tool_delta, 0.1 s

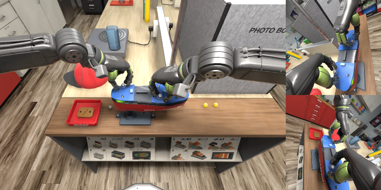R 62 377 312, -2 100 2, -76 -3 65, 25, tips 15 27 124, 24 67 125, 7 67 125, -10 41 64, -22 39 59. L -77 378 367, 3 100 1, -77 3 -63, 24, tips 14 -28 124, 24 -66 126, 7 -67 125, -10 -40 64, -22 -39 58. Base. Head 0 50. Camera 1388, 0 77 64, 100 0 0

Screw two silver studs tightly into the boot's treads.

R499501501500502463501t500500500i500500500m500500500r500500502l501500501 L500499501500499463500t500500500i500500500m500500500r500500501l500500500 B500500500
